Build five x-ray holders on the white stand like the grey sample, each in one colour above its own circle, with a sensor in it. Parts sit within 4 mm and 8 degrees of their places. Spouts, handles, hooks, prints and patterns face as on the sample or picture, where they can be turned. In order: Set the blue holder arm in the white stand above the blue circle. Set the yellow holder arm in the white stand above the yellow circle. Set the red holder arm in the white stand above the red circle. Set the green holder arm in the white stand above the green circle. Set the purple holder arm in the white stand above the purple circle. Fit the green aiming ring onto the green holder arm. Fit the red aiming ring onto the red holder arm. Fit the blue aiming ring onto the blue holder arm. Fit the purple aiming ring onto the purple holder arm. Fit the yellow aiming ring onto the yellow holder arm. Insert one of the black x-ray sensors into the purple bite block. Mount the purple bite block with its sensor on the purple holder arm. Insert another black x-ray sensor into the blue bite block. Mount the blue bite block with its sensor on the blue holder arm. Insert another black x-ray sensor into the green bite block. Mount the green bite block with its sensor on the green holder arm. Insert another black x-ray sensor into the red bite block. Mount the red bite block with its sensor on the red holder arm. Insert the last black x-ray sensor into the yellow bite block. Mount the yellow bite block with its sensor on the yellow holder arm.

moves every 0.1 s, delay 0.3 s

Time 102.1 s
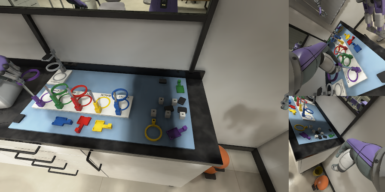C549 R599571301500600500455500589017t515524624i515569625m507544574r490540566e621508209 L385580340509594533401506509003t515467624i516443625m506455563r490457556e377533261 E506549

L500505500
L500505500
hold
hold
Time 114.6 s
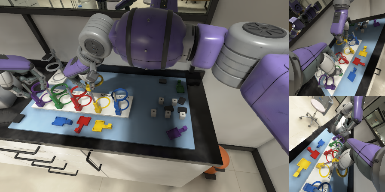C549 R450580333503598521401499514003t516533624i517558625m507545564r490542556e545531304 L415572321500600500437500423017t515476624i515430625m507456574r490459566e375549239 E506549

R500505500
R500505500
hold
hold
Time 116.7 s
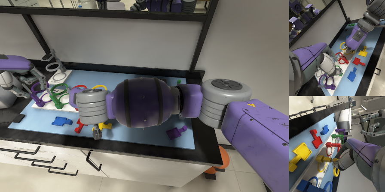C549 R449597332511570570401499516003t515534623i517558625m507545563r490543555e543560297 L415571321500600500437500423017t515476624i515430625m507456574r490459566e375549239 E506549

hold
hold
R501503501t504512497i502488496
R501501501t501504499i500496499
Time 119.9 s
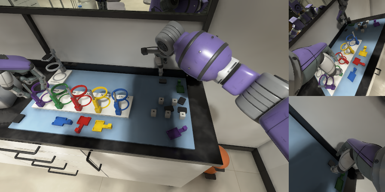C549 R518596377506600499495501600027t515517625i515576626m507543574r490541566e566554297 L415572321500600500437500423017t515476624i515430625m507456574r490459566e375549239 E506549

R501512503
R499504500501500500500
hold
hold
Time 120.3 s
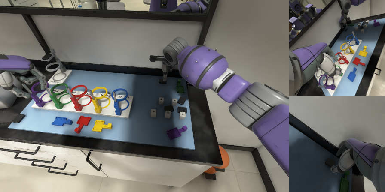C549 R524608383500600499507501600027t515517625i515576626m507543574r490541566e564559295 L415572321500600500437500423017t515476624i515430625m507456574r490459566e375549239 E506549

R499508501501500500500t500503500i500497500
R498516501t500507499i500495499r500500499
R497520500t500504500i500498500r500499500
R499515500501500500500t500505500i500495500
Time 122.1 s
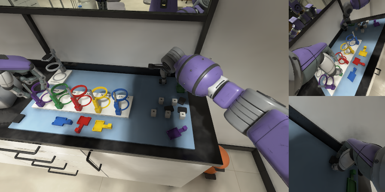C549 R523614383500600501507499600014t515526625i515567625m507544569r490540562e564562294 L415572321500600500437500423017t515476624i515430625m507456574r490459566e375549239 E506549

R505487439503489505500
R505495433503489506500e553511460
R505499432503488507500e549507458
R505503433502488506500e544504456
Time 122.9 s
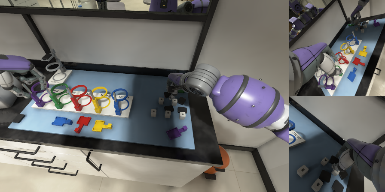C549 R526605341487599509482489598014t515526625i515567626m507544567r490541559e601566267 L415572321500600500437500423017t515476624i515430625m507456574r490459566e375549239 E506549

R504509448501490505500
R502512464500493504500
R501511481500496502500
R500508493
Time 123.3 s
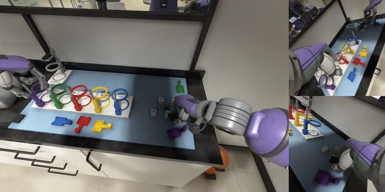C549 R528607315477597509469484594014t515526625i515567626m507544567r490541559e613563248 L415571321500600500437500423017t515476624i515430625m507456574r490459566e375549239 E506549

hold
hold
hold
R499501501
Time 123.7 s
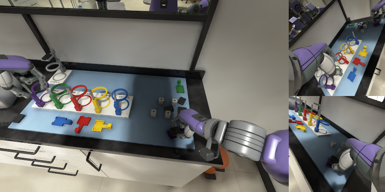C549 R528611308474596508464482592014t515526625i515567626m507543567r490541559e615562243 L415571321500600500437500423017t515476624i515430625m507456574r490459566e375549239 E506549

R499503502
R499505502
R500505501
R501503499
R502502499
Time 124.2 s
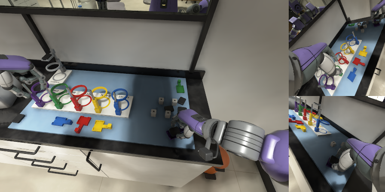C549 R528612308474596508464483592014t515526625i515567626m507543567r490541559e614563244 L415571321500600500437500423017t515476624i515430625m507456574r490459566e375549239 E506549

R502500499
hold
hold
hold
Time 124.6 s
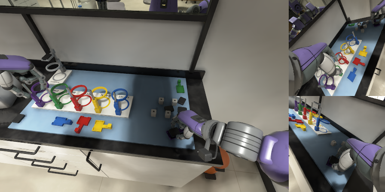C549 R528613308474596508464483592014t515526625i515567626m507543567r490541559e614563243 L415571321500600500437500423017t515476624i515430625m507456574r490459566e375549239 E506549

R500501501495500498500t501509498i501491498m500501499r500501499
R500501502490500496500m500501498
R500500503490500496500r500501499
R500500502493500497500r500500499
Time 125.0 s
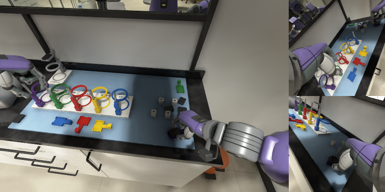C549 R529613308474596508464483592014t515526625i515567626m507544567r490541559e614563244 L415571321500600500437500423017t515476624i515430625m507456574r490459566e375549239 E506549

R501501501
R502501501t501507499i501494499
Rt500502500i500498500
Rt500499500i500501500r500500501
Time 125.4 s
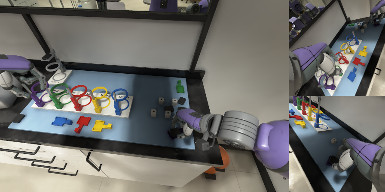C549 R529613308479598496464496593014t515527625i515567626m507544565r490542558e613562249 L415571321500600500437500423017t515476624i515430625m507456574r490459566e376549239 E506549

Rt500499500i500501500
Rt500498500i500502500
Rt500498500i500502500
Rt500494500i500505500m500500502r500500501
Rm500499505r500499504
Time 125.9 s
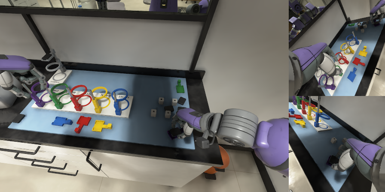C549 R529613309479598496464496593017t515525625i515569626m507544565r490542559e613562249 L415571321500600500437500423017t515476624i515430625m507456574r490459566e375549239 E506549

Rt500497500m499500506r500499505
Rm499500506r500499505
hold
Rm500500502r500499502
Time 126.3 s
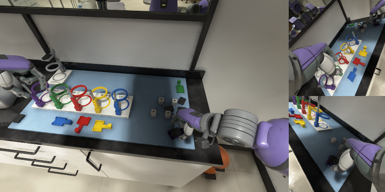C549 R529613309479598496464496593024t515520625i515574626m507544569r490541562e613562249 L415571321500600500437500423017t515476624i515430625m507456574r490459566e375549239 E506549

Rm500500502
hold
Rr500500501
R500496500
R500491500t500504500i500495500
R500491500498499499500t500510500i500490500
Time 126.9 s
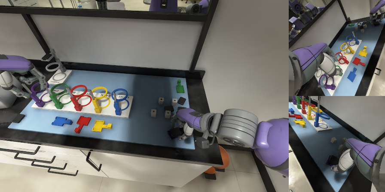C549 R529613309479598496464496593024t515520625i515574626m506544574r490540566e613562249 L415571321500600500437500423017t515476624i515430625m507456574r490459566e375549239 E506549

R500495501496498499500t500513500i501486500
R500498501t500513499i501487499
Rt500504499i500494499r500500499
Rt500507498i501492498m500500497r500500497
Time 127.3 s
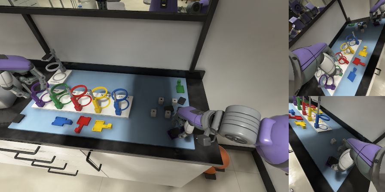C549 R529610309480598493463499593012t515528625i515565626m506544574r490540566e613561250 L415571321500600500437500423017t515476624i515430625m507456574r490459566e375549239 E506549

Rt500503500i500498500m500499500r499500500
Rt500501500i500498500r500500501
R500501500t500498501i500502501m500500502
R500503500t500501500i500499500
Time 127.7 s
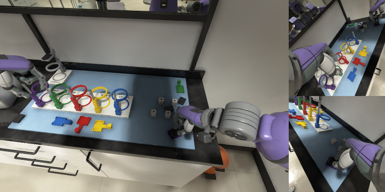C549 R529610309480598492462500593000t515537624i516555625m506544573r490540564e613561251 L415571321500600500437500423017t515476624i515430625m507456574r490459566e375549239 E506549

R500504500t500505498i501495498m500501498r500500498
R500504500t500501500i500501500m500501500r500500501
R500505500i500502501m500500501r500500501
R500506500m500500501r500500501
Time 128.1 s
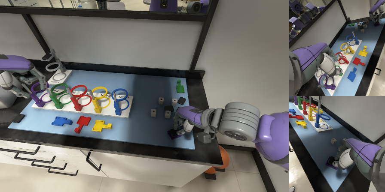C549 R529611309480598492462500593000t515537624i516555625m506544574r490540566e613561251 L415571321500600500437500423017t515476624i515430625m507456574r490459566e375549239 E506549

R500507499t500501500i499500500
R500508499t500505498i500495498m500500497r500500497
R501508499t500504499i500497499
R501507500t499502500i500499500m500500497r500500497
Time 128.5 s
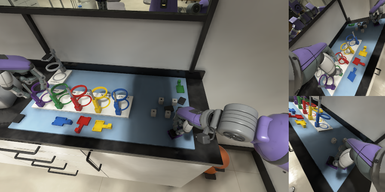C549 R529612309480598493462499593000t516538624i517554625m506544574r490540566e613562250 L415571321500600500437500423017t515476624i515430625m507456574r490459566e375549239 E506549

Rt499497501i499505501m500500502r500500502
Rt498496501i499505501m500500502
Rt498495501
Rt498495502i499504502m500500501
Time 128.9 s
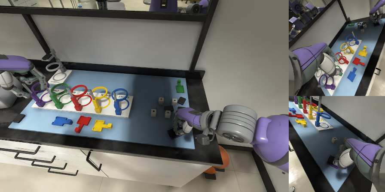C549 R529613309480598493462499592000t516540623i517553624m506544572r490540564e613562251 L415572321500600500437500423017t515476624i515430625m507456574r490459566e376549239 E506549

Ri499504502
R500500501500500500500t497495502i499505502 L500500501
Rt497494502
Ri499505501
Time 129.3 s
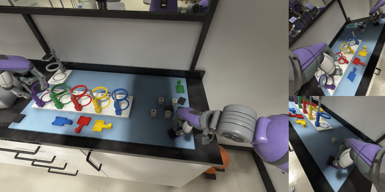C549 R529613309480598493462499592000t516539624i516554625m506544574r490540566e613562250 L415572321500600500437500423017t515476624i515430625m507456574r490459566e376549239 E506549

R501502499i500501500
Ri500498499
R501503499
R500504499
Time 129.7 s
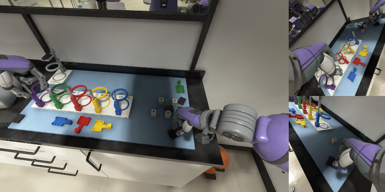C549 R529612309480598493462499592001t515536625i515560627m506544574r490540566e613562250 L415572321500600500437500423017t515476624i515430625m507456574r490459566e376549239 E506549

R499506498t498497500
R499508498499500499500t499497500
R499510498
hold
hold
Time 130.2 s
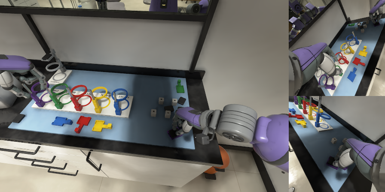C549 R529613309480598493462499592000t514537625i516557626m506544574r490540566e612562251 L415572321500600500437500423017t515476624i515430625m507456574r490459566e375549239 E506549

R500502499t501497501 L508500503500498500500i500501500
R500497498t502497501 L514499504500497500500t500495499i500506499m500500499r500500499
R500495499i500499500 L512498504t500499500i500501500m499500500r500501500e500500506
Rt501500500 L504499501500499500500t500495499i500505499r500500499e504511507
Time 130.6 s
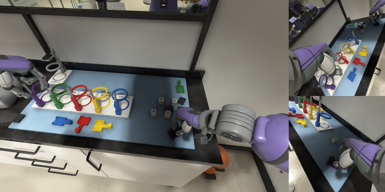C549 R529613309481598492462500592000t513537624i516557626m506544574r490540566e612562251 L415572321500600500437500422017t515476624i515430625m507456574r490459566e375548239 E506549

Rt500502500 L500500500t500502501i500498501m500500501r500500501e506519506
Le508522507
Le509524508
Lt500501500i500499500e511525510
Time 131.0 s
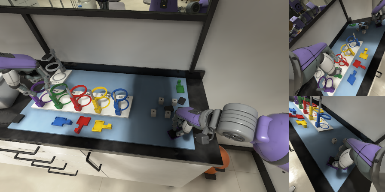C549 R529611308481598492462500592001t515534625i516557626m506544574r490540566e612562251 L419571322500600500439500421012t515472624i515434625m506456574r490460565e376551242 E506549

R500498500t500497500i500504500 L509501501500498500500e509519511
R502491501t500491500i499510500 L529499506500493501500e502500515
R508485500t500489500i499512500 L547500510500489501500
R518475500501499499500 L556500510501487501500e500482531
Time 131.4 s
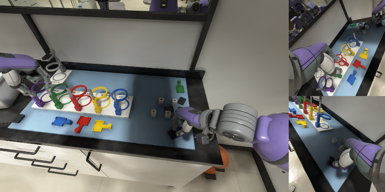C549 R529611308481598492462500592000t515536625i516557626m506544574r490540566e613562251 L419571322500600500439500420016t515475624i515431626m506456574r490460566e380560246 E506549

R528470499501499498500 L558504507500486500500e512499541
R541466497501499497500 L562505506501485500500e526517553
R550466495501498496500 L564506505501485500500e539524558
R555470494501498496500 L564508503501485500500e550527558
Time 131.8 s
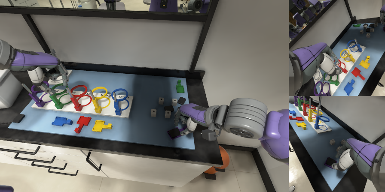C549 R533604308482598493461500592016t515526625i515568626m506544574r490540566e617554248 L438572326498600500452499412016t515475624i515431626m506456574r490460566e382556258 E506549

R557470494502498496500 L564508501501485500500e554517556
R560473493502498495500 L566512498500485500500e553504554
R559474493502498495500 L563512497500485501500e551489549
R560475492502498495500 L563515495500485501500e554482545
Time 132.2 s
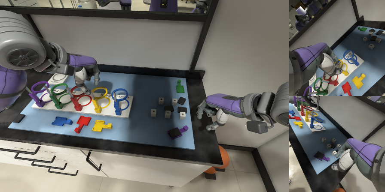C549 R554590306488599494459500591017t515525625i515569626m506544574r490540566e624536232 L464574327498600500473500404016t515475624i515431626m506456574r490460566e401565282 E506549

R559477492502498496500 L562518493500485501500e557480540
R557478492502498496500 L562520491500485500500e560478535
R551479493502498496500 L560521490500485500500e563474529
R537485495501499497500 L558522489500485500500e565474521
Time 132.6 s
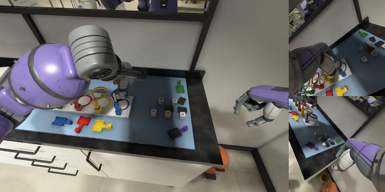C549 R579580304495600497457500590017t515525625i515569626m506544574r490540566e624521215 L490580326496600500494500400016t515475624i515431626m506456574r490460566e423559301 E506549

R523491497500499498500 L557525487500485500500e568480512
R511497499 L557528485500486500500e569490503
L553530484500487500500e565496495
L548533483500488500500e558505488
